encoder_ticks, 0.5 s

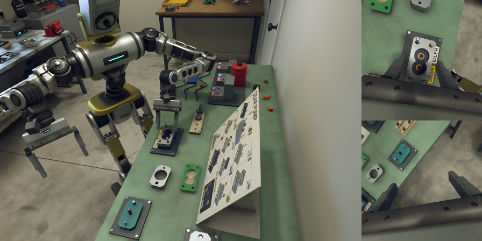R joints 55 78 -33 118 -103 91 37, 438 -371 1064, 47 -2 -88, -6 -100 0, 110. L joints 66 36 -75 122 -120 74 28, 401 20 929, 29 -40 -87, -81 -58 -1, 64. Torso joints 407. Base. Camera 998 -364 1558, -60 47 -65, 65 76 -6
2675,2934,1673,3392,875,3086,2470,110,2795,2461,1200,3440,677,2892,2368,64,407,0,0,2048

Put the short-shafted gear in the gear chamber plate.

2671,2937,1673,3393,874,3081,2471,110,2817,2657,1263,3491,837,2878,2225,26,409,0,0,2048
